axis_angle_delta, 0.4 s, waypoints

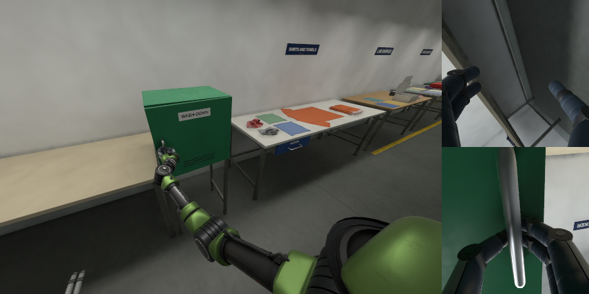R 911 -27 1030, 98 19 -2, -19 98 0, 0, tips 0 -4 144, 12 5 146, -12 5 146. L 534 417 696, 84 22 -49, -54 35 -77, 91, tips 0 54 146, 12 -54 147, -12 -53 147. Base. Head -24 32. Camera 116 -35 1500, 77 -35 -53, -41 -91 0

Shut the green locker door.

right position: 1.0 0.1 0.0; rotation: -0.13 0.03 -0.99 1.0; thumb: 0.0 0.4 -0.2; index: 0.0 -0.4 -0.1; middle: 0.0 -0.4 -0.2
left position: 0.0 0.0 0.0; rotation: 1.00 0.05 -0.03 0.1; thumb: 0.0 0.0 0.0; index: 0.0 0.1 0.0; middle: 0.0 0.0 0.0
base: 0.0 0.0 0.0
